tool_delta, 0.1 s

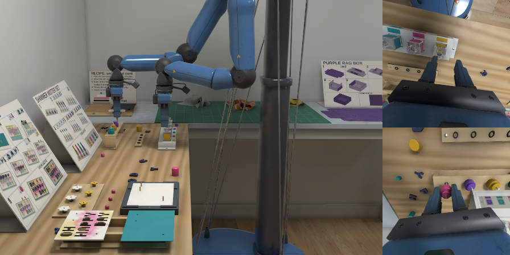R -329 435 2057, -1 100 0, 18 0 -98, 26. L -104 427 1851, 0 100 1, 1 1 -100, 40. Base. Camera 536, 0 23 97, 100 -1 0

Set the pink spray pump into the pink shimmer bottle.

R508506460499501452494 L487549491500500500500 B500500500
